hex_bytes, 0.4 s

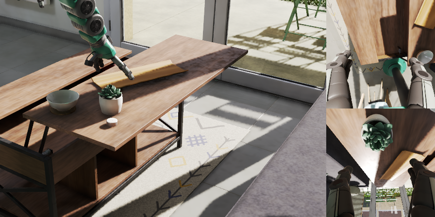R -157 664 1564, 30 87 40, -81 0 59, 126, tips 0 -74 146, 12 73 147, -12 73 147. L -504 496 1859, 0 100 0, 71 0 -71, 126, tips 0 75 145, 12 -74 147, -12 -74 147. Camera 1450, 1 46 89, 100 -2 0

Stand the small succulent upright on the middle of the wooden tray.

A0D7E697F7F57E880734880088B7F88007927F980075F7F88007FF800800800800000800800800800800800800800800
